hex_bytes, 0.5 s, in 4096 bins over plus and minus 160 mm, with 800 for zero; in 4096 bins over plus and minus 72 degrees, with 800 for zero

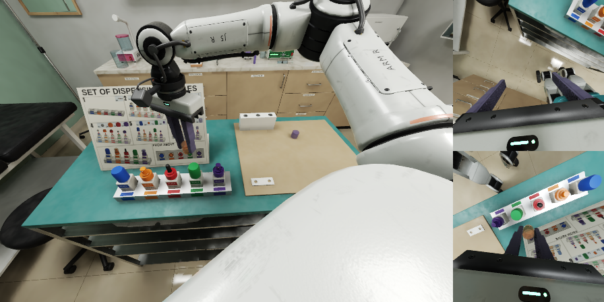R -122 322 332, 1 100 0, -89 1 46, 30. L -404 231 -52, 0 100 0, 81 0 59, 128. Base. Head -36 46. Camera 481, 0 72 69, 100 0 0

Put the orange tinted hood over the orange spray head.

C72B887C78098026EFCBA800800800800800800000800800800800800
